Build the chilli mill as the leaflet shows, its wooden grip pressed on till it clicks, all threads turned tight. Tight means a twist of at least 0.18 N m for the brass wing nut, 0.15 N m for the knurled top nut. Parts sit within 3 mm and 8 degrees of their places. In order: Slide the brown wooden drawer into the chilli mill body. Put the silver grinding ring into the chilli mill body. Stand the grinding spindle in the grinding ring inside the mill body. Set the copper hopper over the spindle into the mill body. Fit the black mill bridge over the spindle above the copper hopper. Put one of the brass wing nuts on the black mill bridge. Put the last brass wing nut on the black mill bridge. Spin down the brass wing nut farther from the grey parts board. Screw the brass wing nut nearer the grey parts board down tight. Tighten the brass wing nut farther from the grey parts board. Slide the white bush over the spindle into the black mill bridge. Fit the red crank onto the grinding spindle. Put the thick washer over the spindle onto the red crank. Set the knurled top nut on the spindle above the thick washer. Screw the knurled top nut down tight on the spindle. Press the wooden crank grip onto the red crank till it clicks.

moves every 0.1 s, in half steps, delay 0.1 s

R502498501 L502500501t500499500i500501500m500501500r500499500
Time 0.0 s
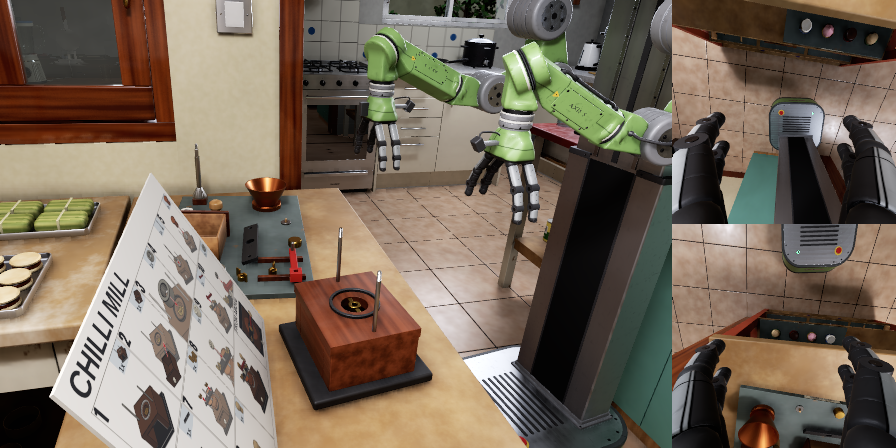C524 R528585540500600500536500407126t518426647i518574647m482574647r482426647e598546562 L583585471500600500464500593126t518574647i518426647m482426647r482574647e655550477

R502498501500492500500 L500502487500498500500t500495500i500505500m500505500r500495500
R500498500500478500500e496502498 L498504468500492500500i500505500m500505500r500495500
R498500499500460500500 L493506438500484500500t500496500i500505500m500505500r500495500
R496498498500442500500e492504498 L488510411500474500500t500497500i500504500m500504500r500496500e485500495
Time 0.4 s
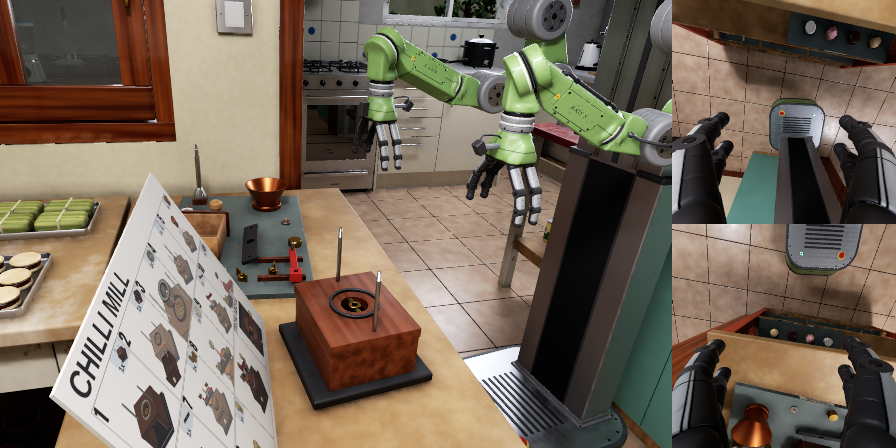C524 R527585540500600500550500413126t518426647i518574647m482574647r482426647e597546561 L582586464500600500458500591121t518569647i518432647m482432647r482568647e653551477

R494496499500426500500 L485514390500466500500t500497500i500504500m500504500r500495500
R494498499500418500500 L485514381500460500500t500497500i500504500m500504500r500496500
R494498499500418500500 L493514376497456501500t500497500i500504500m500504500r500496500
R496498500500424500500 L508514377497454501500t500497500i500504500m500504500r500496500
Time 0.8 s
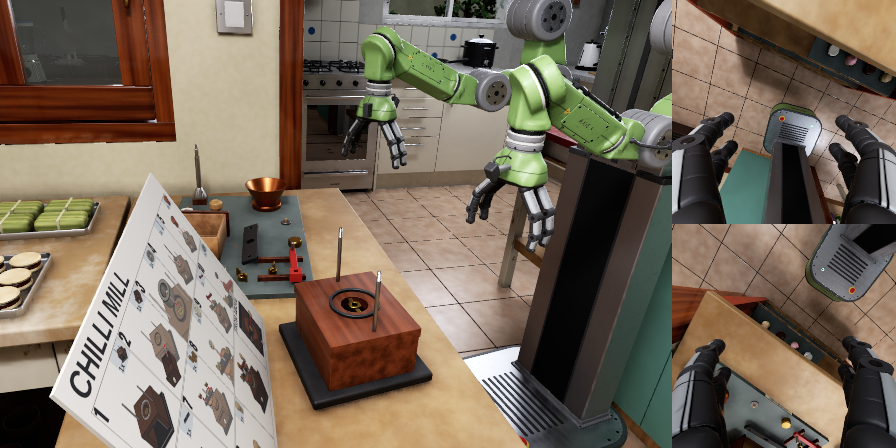C524 R526585539501600500588500453126t518426647i518574647m482574647r482426647e596544561 L579589441500600501436499577111t518565647i518437647m482437647r482563647e646551471

R496496500499438502500 L525514383497456501500t500497500i500504500m500504500r500496500
R498498499499456502500 L542512393497462501500t500497500i500504500m500504500r500496500
R502498501502474501500 L545510415497472501500t500497500i500504500m500504500r500496500
R504498502500490500500 L536508442498482499500t500497500i500504500m500504500r500496500
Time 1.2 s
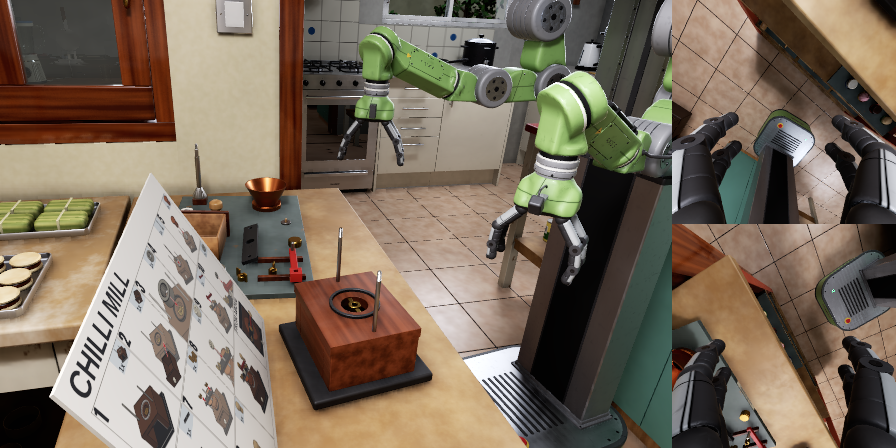C524 R525584539500600500599500484126t518426647i518574647m482574647r482426647e596542561 L585591421500600501419499558103t518561647i518441647m482441647r482558647e643552466

L520504468498492499500t500496500i500504500m500504500r500496500
L511502487t500496500i500504500m500504500r500496500
Lt500496500i500504500m500504500r500496500
L501498503t500497500i500504500m500504500r500496500
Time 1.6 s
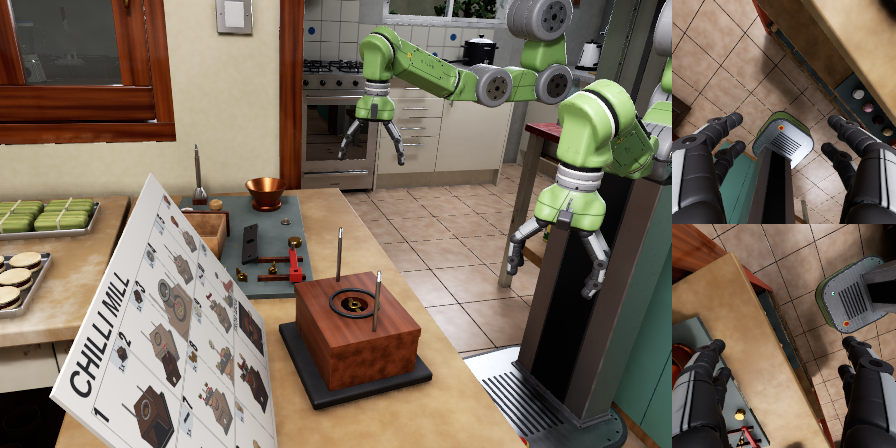C524 R525584539500600500599500486126t518426647i518574647m482574647r482426647e596542561 L588593415500600501416500554093t518555647i518447647m482447647r482553647e643553463

Lt500497500i500504500m500504500r500495500
Lt500497500i500504500m500504500r500495500
Lt500496500i500505500m500505500r500495500
R504498502 L504498502t500496500i500505500m500505500r500495500
Lt500496500i500505500m500505500r500495500
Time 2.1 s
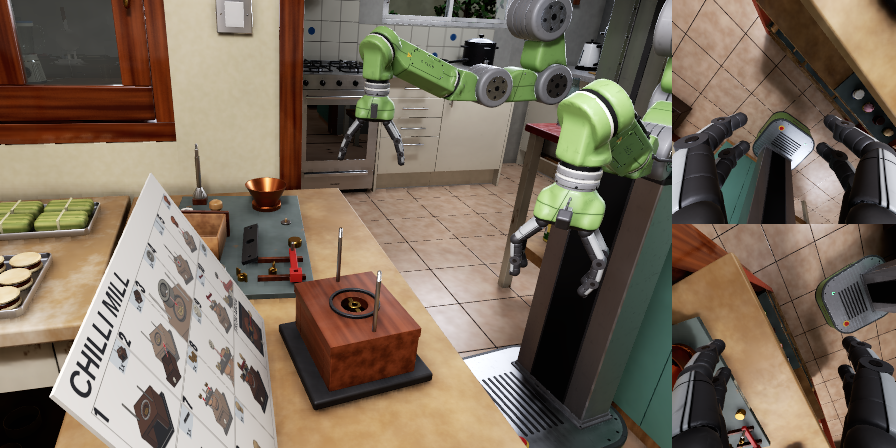C524 R525584539500600500599500486126t518426647i518574647m482574647r482426647e596542561 L588592415500600500416500554084t518551647i518452647m482452647r482547647e643553463

Lt500496500i500505500m500505500r500495500
L501498503t500496500i500505500m500505500r500495500
Lt500496500i500505500m500505500r500495500
Lt500496500i500505500m500505500r500495500
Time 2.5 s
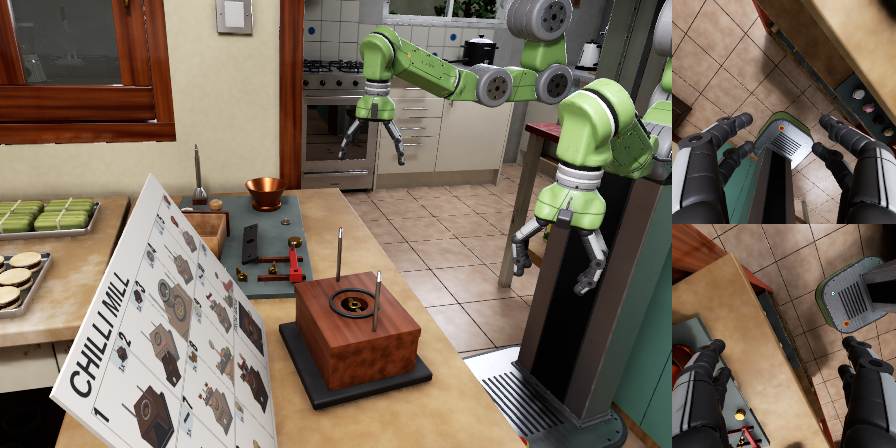C524 R525584539500600500599500486126t518426647i518574647m482574647r482426647e596542561 L588592415500600500416500554071t518546647i518458647m482458647r482541647e643553463

Lt500496500i500505500m500505500r500495500
Lt500495500i500505500m500505500r500495500
Lt500495500i500505500m500505500r500495500
Lt500495500i500505500m500505500r500495500 B503500502
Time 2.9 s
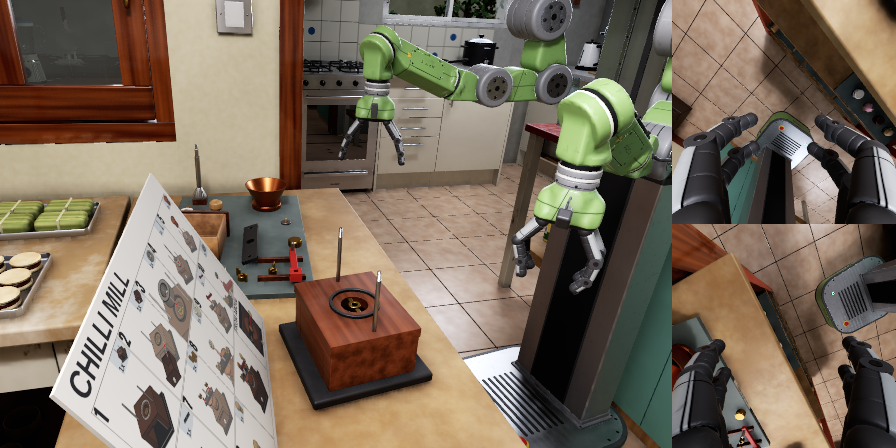C524 R525584539500600500599500486126t518426647i518574647m482574647r482426647e596542561 L588592415500600500416500554060t518540647i518464647m482464647r482535647e643553463

Lt500495500i500505500m500505500r500495500 B511501506
Lt500495500i500505500m500505500r500495500 B521503511
Lt500495500i500505500m500505500r500495500 B531504517
L494504495t500495500i500505500m500505500r500495500 B540505522
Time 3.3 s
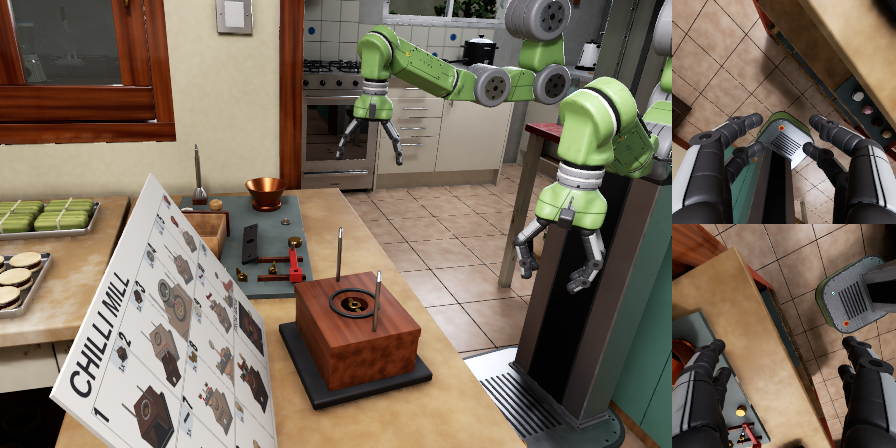C524 R521583535500600499599500488126t518426647i518574647m482574647r482426647e589542556 L587592412500600500415500552048t518534647i518470647m482470647r482529647e639553459

Lt500495500i500506500m500506500r500495500 B547506525
Lt500494500i500506500m500506500r500495500 B552507527
Lt500494500i500506500m500506500r500495500 B555507529
Lt500494500i500506500m500506500r500495500 B556508531
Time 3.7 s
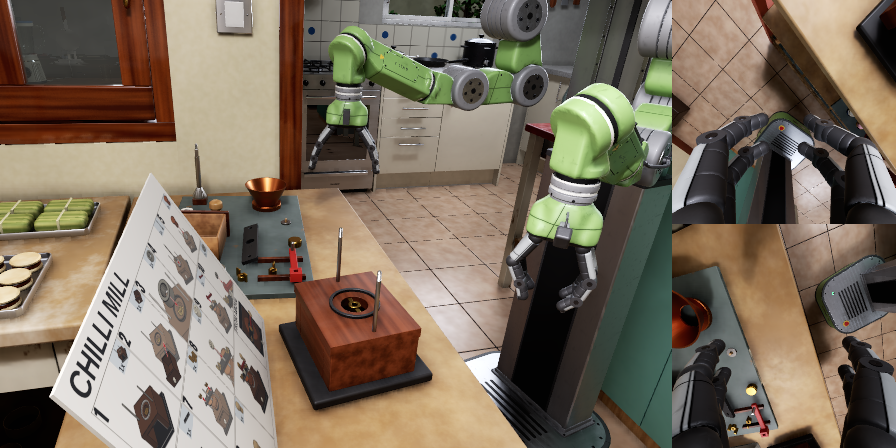C524 R502584514500600500600500495126t518426647i518574647m482574647r482426647e569542540 L577592396500600500411500545034t518527647i518477647m482477647r482523647e626553448

Lt500494500i500506500m500506500r500495500 B554508530
Lt500494500i500506500m500506500r500495500 B551507528
Lt500494500i500506500m500506500r500494500 B546506525
Lt500494500i500506500m500506500r500494500 B540505522
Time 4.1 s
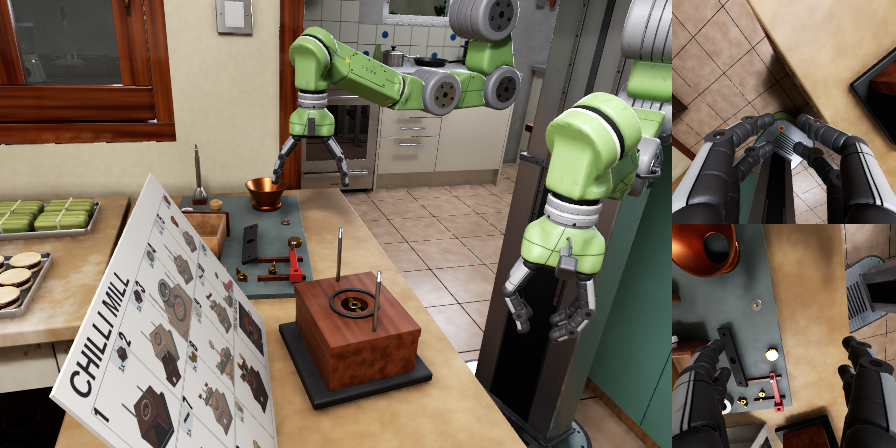C524 R485584489500600500600500503126t518426647i518574647m482574647r482426647e550542522 L570592378500600500407500538019t518519647i518484647m482484647r482517647e614553435

Lt500494500i500506500m500506500r500494500 B531504517
Lt500494500r500495500 B522502512
Lt500496499i500506498m500506498r500494498 B511501506
Lt500498500i500501500m500501500r500499500
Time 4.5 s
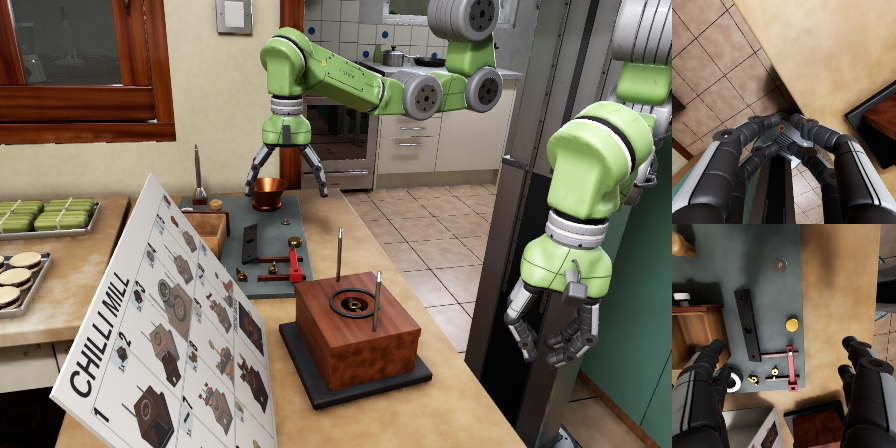C524 R477584476500600500600500508126t518426647i518574647m482574647r482426647e543542514 L566593369500600501406500534007t518512647i518489647m482489647r482511647e610553429

hold
hold
Li500499500m500499500
hold
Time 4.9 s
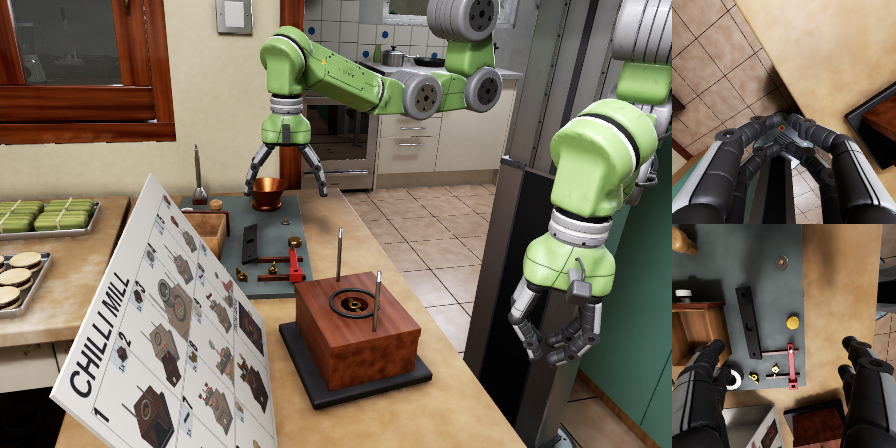C524 R478584476500600500600500508126t518426647i518574647m482574647r482426647e542542513 L567592369500600500406500533003t518510647i518491647m482491647r482510647e609553428

hold
hold
hold
hold
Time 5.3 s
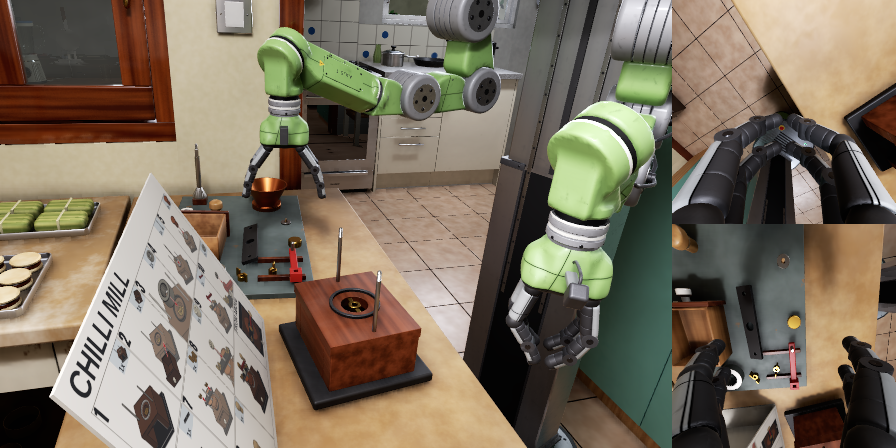C524 R477584475500600500600500508126t518426647i518574647m482574647r482426647e541542513 L566592368500600500406500534004t518510647i518490647m482490647r482510647e609553428

hold
R481502502t500503500i500497500m500497500r500503500
R454508502t500505500i500495500m500495500r500505500e461512485 Le498498499
R421514506e436506480 Le500496500
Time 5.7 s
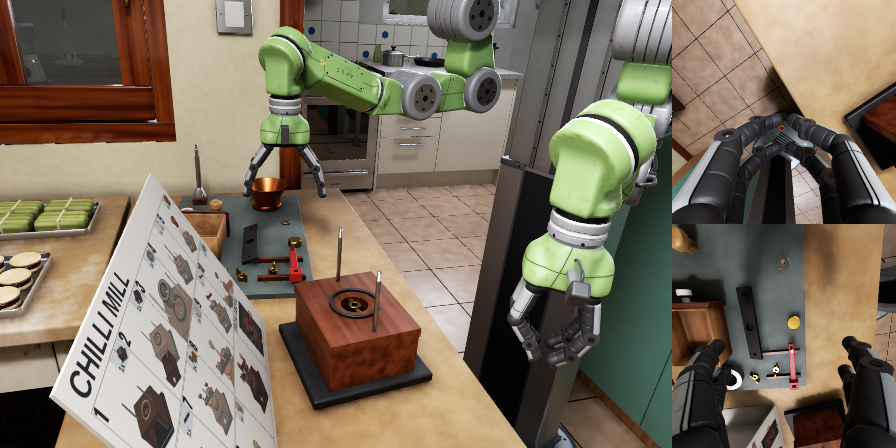C524 R475584476500600500600500508126t518428647i518572647m482572647r482428647e538542512 L567592368500600500406500533004t518510647i518490647m482490647r482510647e609553428

R398520507t500503501i500495502m500495502r500505502
R381520510t500512503i500482504m500482504r500518504
R377522510t500501500i500498500m500498500r500502500
R379520509t500505501i500490501m500490501r500510501
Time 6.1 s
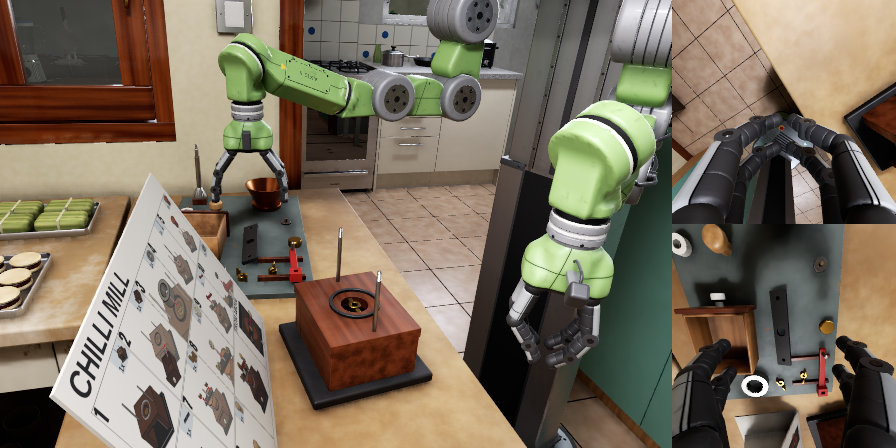C524 R453589477501600500600499508106t518437649i518560650m482560650r482440650e519540507 L566592368500600500406500533004t518510647i518490647m482490647r482510647e609553428

R393520509t500494498i500509497m500509497r500491497
R425524507
R458526504
R486518502
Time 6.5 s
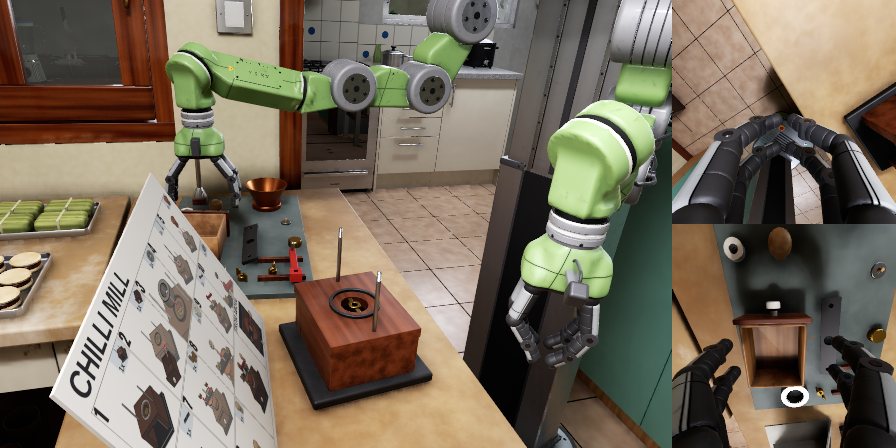C524 R434593478502600500600498508115t518433647i518564648m482564648r482436648e506537505 L566592368500600500406500534004t518510647i518490647m482490647r482510647e609552428

R497506501
hold
hold
R502512501
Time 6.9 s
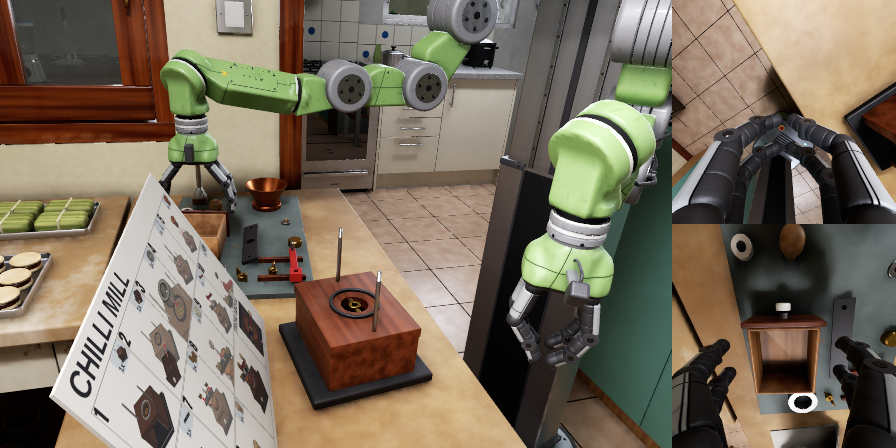C524 R432596479500600500600500508120t518432647i518567647m482567647r482433647e505537505 L566592369500600500406500533004t518510647i518490647m482490647r482510647e609552428

R502528501
R504540500499500502500
R504544500
R504536502
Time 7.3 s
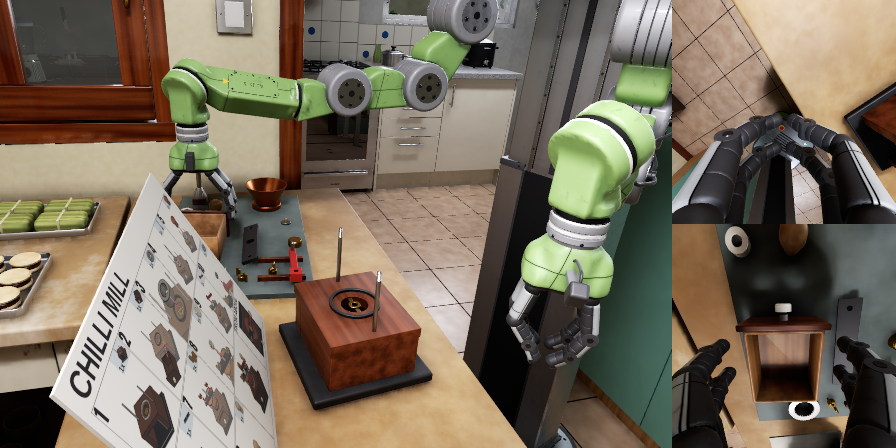C524 R432602478500600500600500508120t518432647i518568647m482568647r482433647e505541505 L566592368500600500406500534004t518510647i518490647m482490647r482510647e609552428

R502526501
R502512501
hold
R502498501
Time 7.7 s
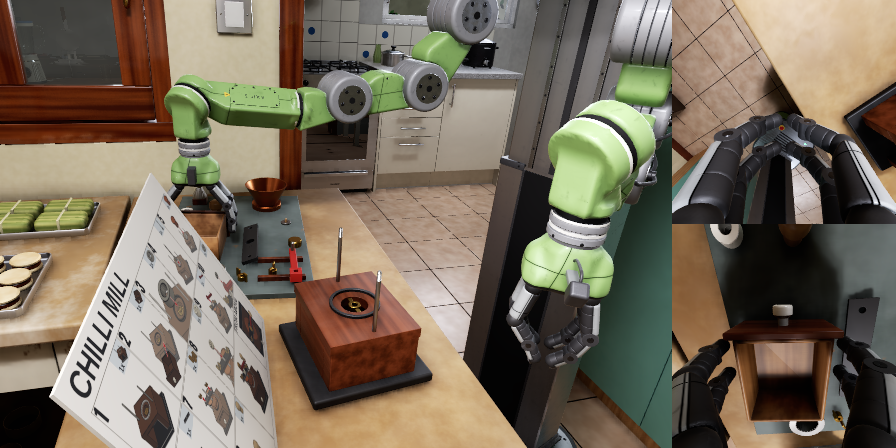C524 R432607478500600500600500508120t518432647i518568647m482568647r482433647e506543505 L566592368500600500406500534004t518510647i518490647m482490647r482510647e609552428

hold
Rt500504500i500498500m500498500r500502500
Rt500506500i500495500m500495500r500505500
R502498501503500499500
R502498501503498499500t500503500i500496500m500496500r500504500
R502496501500498500500t500502500i500496500m500496500r500504500
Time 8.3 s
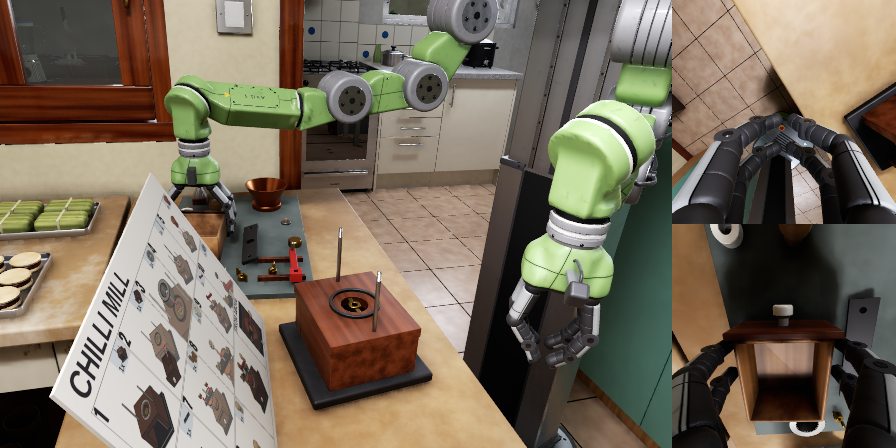C524 R432607478500600501600500508109t518437647i518563647m482563647r482437647e505542505 L566592368500600500406500534004t518510647i518490647m482490647r482510647e609552428

Rt500502500i500496500m500496500r500504500
Rt500502500i500496500m500496500r500504500
Rt500503500i500496500m500496500r500504500
Rt500503500i500495500m500495500r500504500
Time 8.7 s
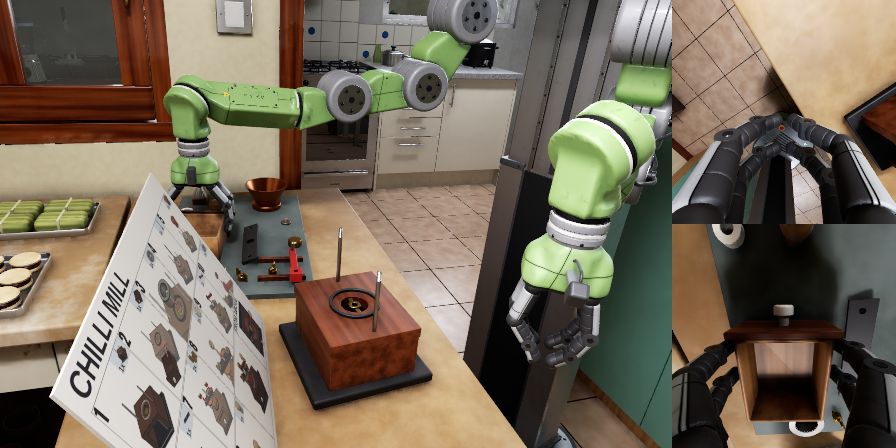C524 R432606478500600500600500509103t518440647i518559647m482559647r482441647e505542505 L566592368500600500406500534004t518510647i518490647m482490647r482510647e609552428

Rt500503500i500495500m500495500r500505500
R502498501500502500500t500503500i500501500m500501500r500499500
Rt500501500i500497500m500497500r500504500
Rt500505501i500488501m500489501r500512501
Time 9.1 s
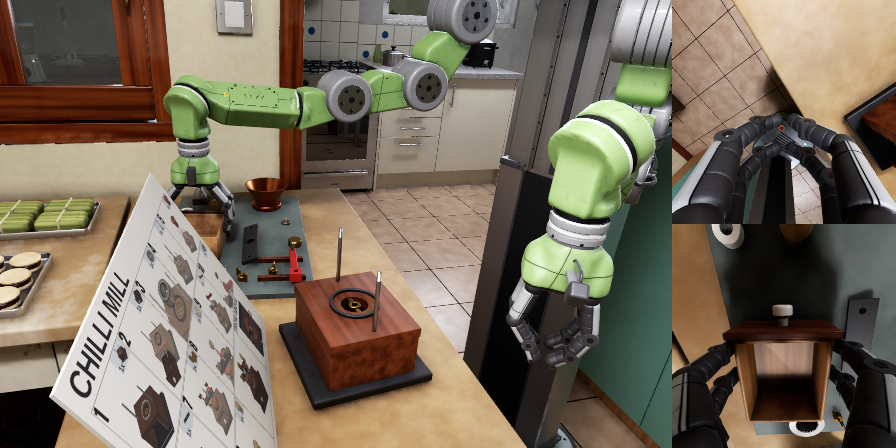C524 R432607478500600500600500508097t518443647i518556647m482556647r482443646e505542505 L566592368500600500406500534004t518510647i518490647m482490647r482510647e609552428

Rt500510501i500480501m500481501r500519501
Rt500512501i500480501m500480501r500520501
R504496502
R511478501i500482500m500482500
R526462497500504500500
R564460492500512500500
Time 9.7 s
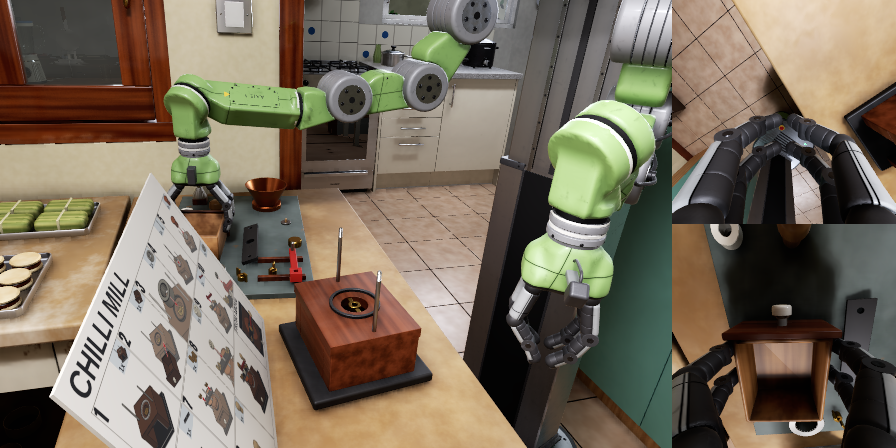C524 R433605479500600500600500508095t518443647i518554647m482554647r482443646e506542505 L566592368500600500406500534004t518510647i518490647m482490647r482510647e609552428

R606470488500520500500
R631476483500526500500
R640478478500530500500
R642484475501532498500
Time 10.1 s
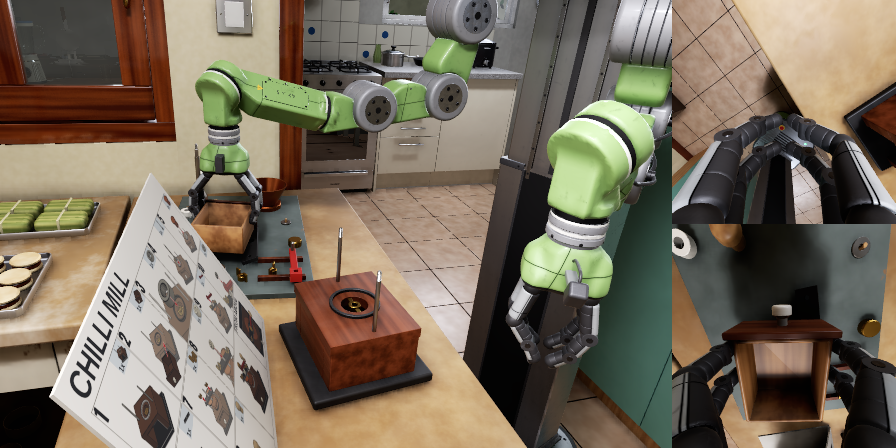C524 R454598475499600500600501493095t518443647i518554647m482554647r482443646e527550508 L566592368500600500406500533004t518510647i518490647m482490647r482510647e609552428

R641490472500536496500
R639494468500538496500
R638498466500540496500
R639502462499542497500e575510524
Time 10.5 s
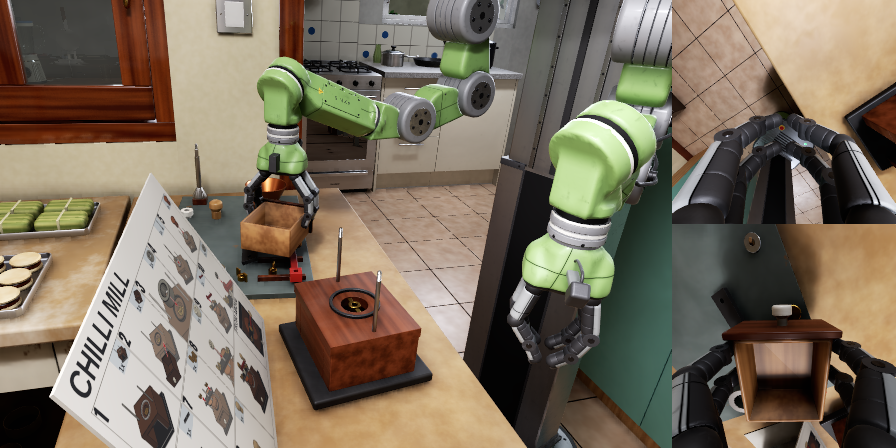C524 R483596469499600500595501468095t518443647i518554647m482554647r482443647e546555512 L566592368500600500406500534004t518510647i518490647m482490647r482510647e609552428

R637504459501542498500e566506524
R637506454501542498500e555504520
R633508448499542497500e539506515
R629508439499542497500e527504504
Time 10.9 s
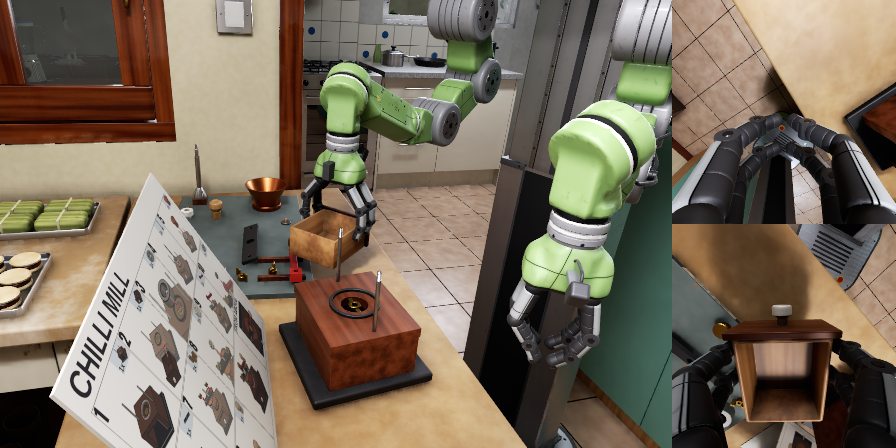C524 R510597460498600501581502441095t518443647i518554647m482554647r482443647e559557517 L567592368500600500406500534004t518510647i518490647m482490647r482510647e609552428

R622508429499540497500e516502490
R615506417499538497500e507504468 Le500498500
R607506406497538496500
R589506392497536496500
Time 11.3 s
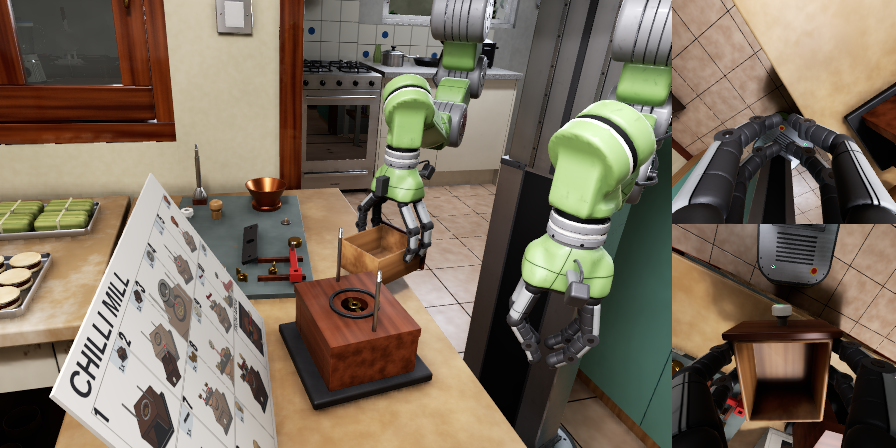C524 R534598444499600501562501421095t518443647i518554647m482554647r482443646e561558511 L566592368500600500406500534004t518510647i518490647m482490647r482510647e609552428

R572506382498534499500
R548504376498530499500
R525504383498524499500
R508512412496516498500
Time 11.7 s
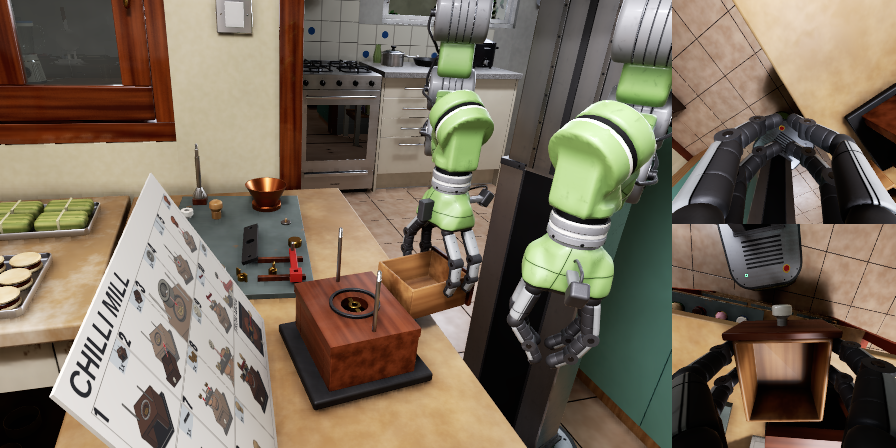C524 R547600420500600502542502409095t518443647i518554647m482554647r482443647e560558490 L566592368500600500406500534004t518510647i518490647m482490647r482510647e609552428

R501520449496510500500e495496460
R499516479e498502486
hold
R501500503498500499500
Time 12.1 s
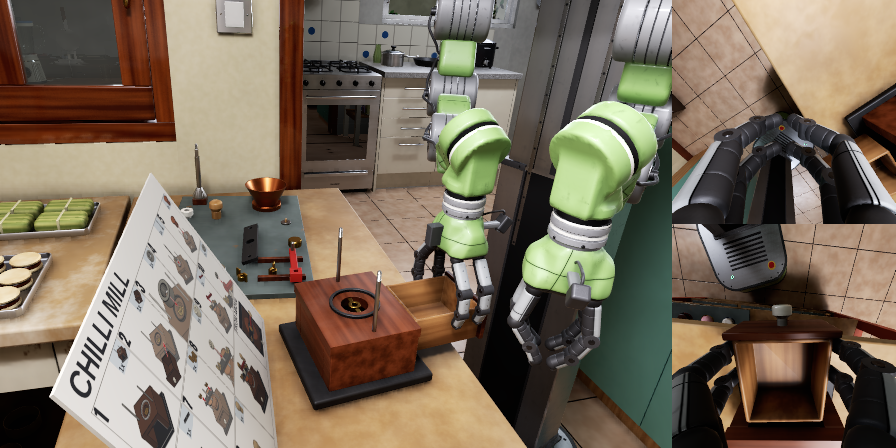C524 R547603410500600501536501407095t518443647i518554647m482554647r482443647e559558484 L566592368500600500406500534004t518510647i518490647m482490647r482510647e609552428

hold
hold
R498500499
R496502498
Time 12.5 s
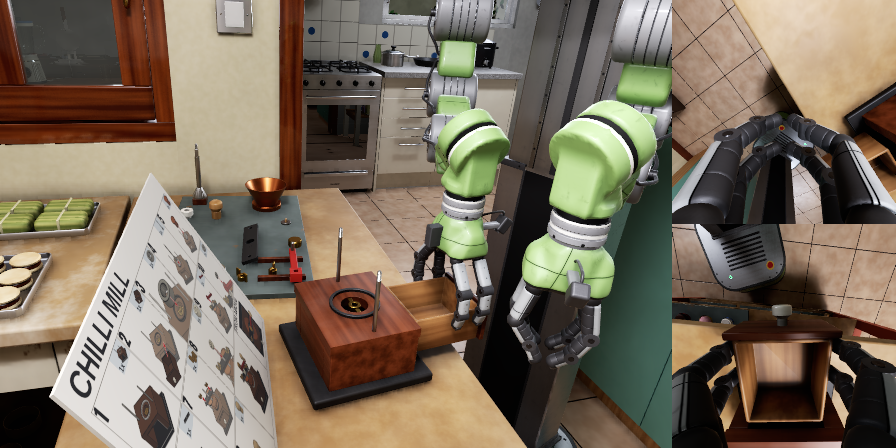C524 R547604410500600500536500407095t518443647i518554647m482554647r482443647e559558484 L567592368500600500406500534004t518510647i518490647m482490647r482510647e609552428

R494502499
R494502499
R492500498
R492500498
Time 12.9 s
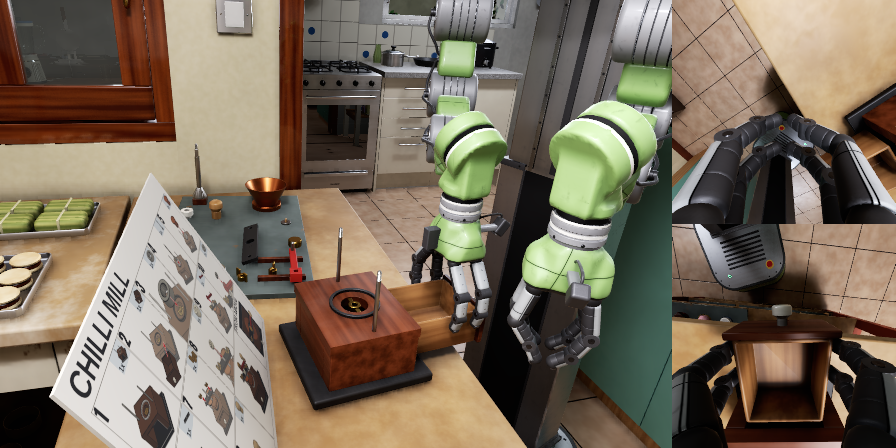C524 R546604409500600500536500407095t518443647i518554647m482554647r482443647e558558483 L567592368500600500406500534004t518510647i518490647m482490647r482510647e609552428

R491498500
R491498500
R492498498
R492498498
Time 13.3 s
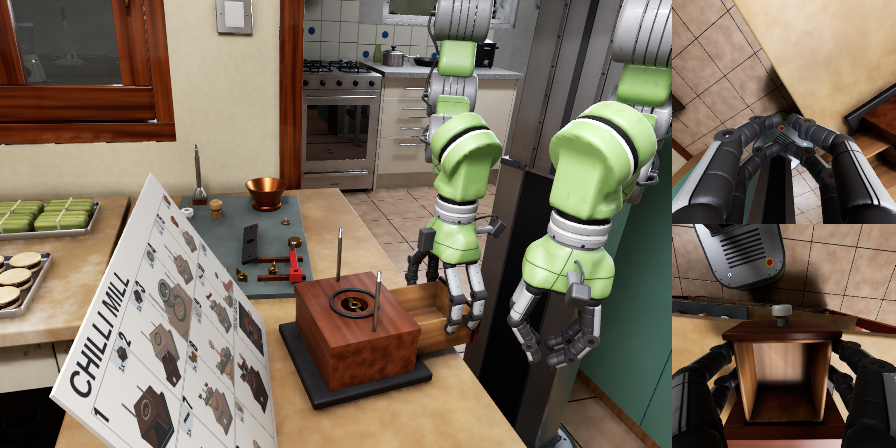C524 R544605408500600500536500407095t518443647i518554647m482554647r482443647e557558482 L567592368500600500406500534004t518510647i518490647m482490647r482510647e609552428

R493498501
R493498501r500521501
hold
hold
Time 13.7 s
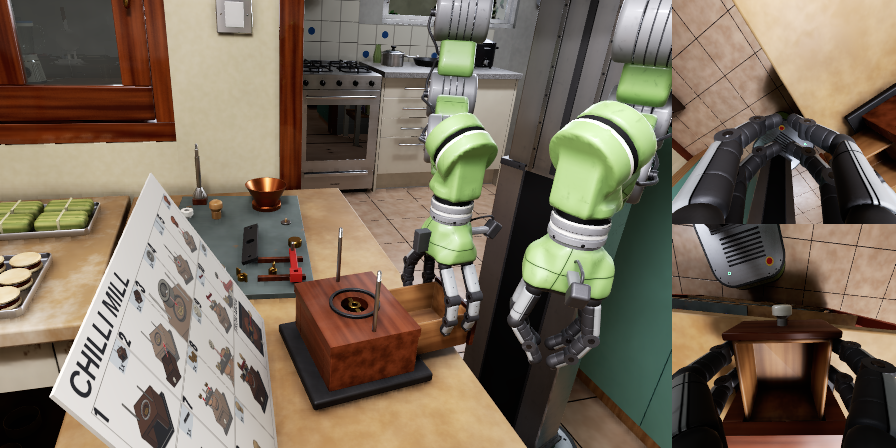C524 R542605408500600500536500407095t518443647i518554647m482554647r482443647e557558482 L567592368500600500406500534004t518510647i518490647m482490647r482510647e609552428

hold
R487498498
R475498492
R463498488
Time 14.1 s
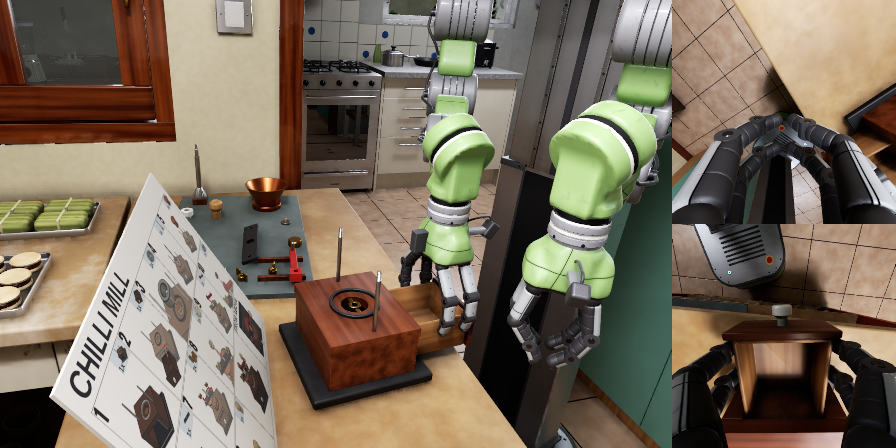C524 R540605407500600500536500407095t518443647i518554647m482554647r482443647e556557481 L567592368500600500406500534004t518510647i518490647m482490647r482510647e609552428

R462498488499500502500
R465498489
R473498491
R486498497
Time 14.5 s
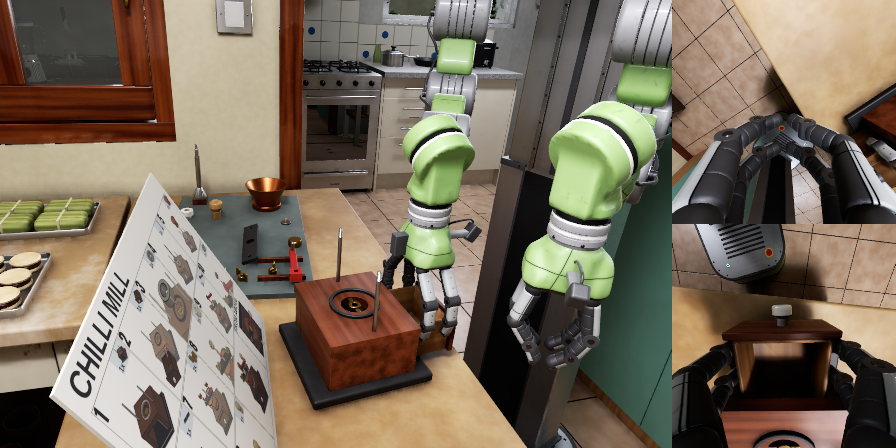C524 R533605404500600500536500407095t518443647i518554647m482554647r482443647e553556478 L566592368500600500406500534004t518510647i518490647m482490647r482510647e609552428

hold
R498498504
hold
Rt500509500i500487500m500487500r500516501
Rt500503500i500496500m500496500r500505500
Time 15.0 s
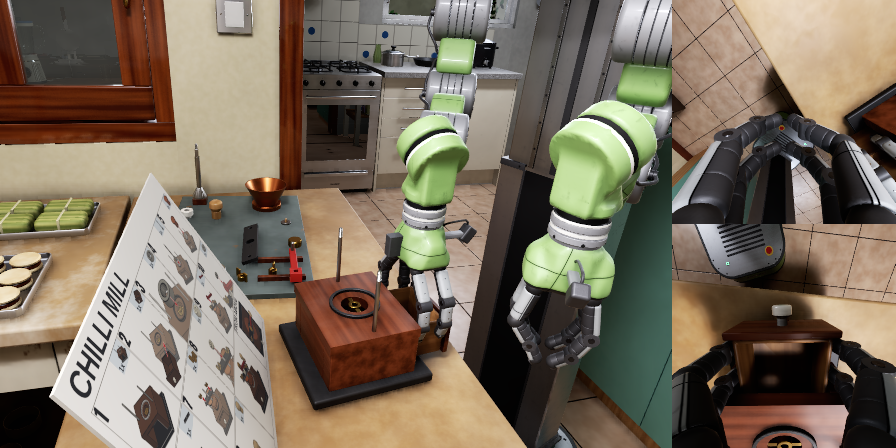C524 R532605404500600500536500407095t518443647i518554647m482554647r482443647e552555477 L567592368500600500406500534004t518510647i518490647m482490647r482510647e609552428

Rt500499500i500501500m500501500r500499500
Rt500498500r500498500
Rt500498500i500501500m500501500r500498500
Rt500498500i500502500m500502500r500498500
Rt500495500i500506500m500506500r500495500
Rt500490500i500511500m500511500r500490500
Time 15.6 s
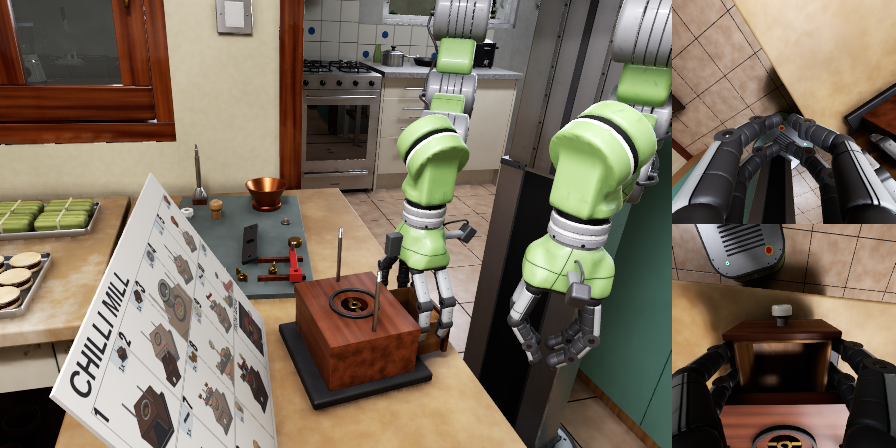C524 R532605404500600500536500407101t518440647i518558647m482557647r482440647e552555477 L567592368500600500406500534004t518510647i518490647m482490647r482510647e609552428

Ri500510500m500510500
hold
hold
Rm500501500
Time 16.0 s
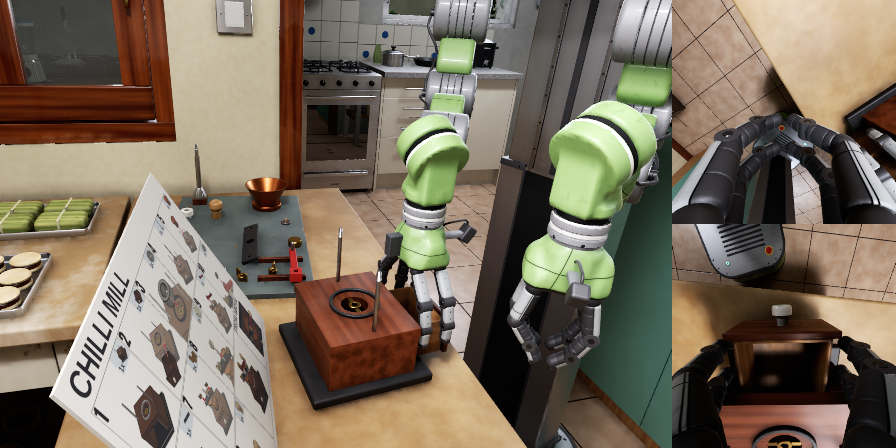C524 R532605404500600500536500407122t518431647i518569647m482569647r482431646e552555477 L567592368500600500406500534004t518510647i518490647m482490647r482510647e609552428

hold
hold
R503498504
R518498509
R536498518
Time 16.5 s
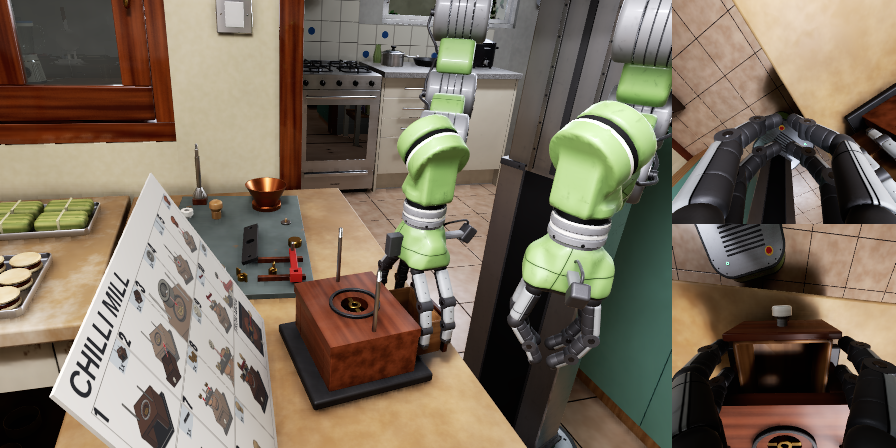C524 R532605404500600500536500407122t518431647i518569647m482569647r482431646e552555477 L566592368500600500406500534004t518510647i518490647m482490647r482510647e609552428

R556496526
R565494530
R560496528
R543498521
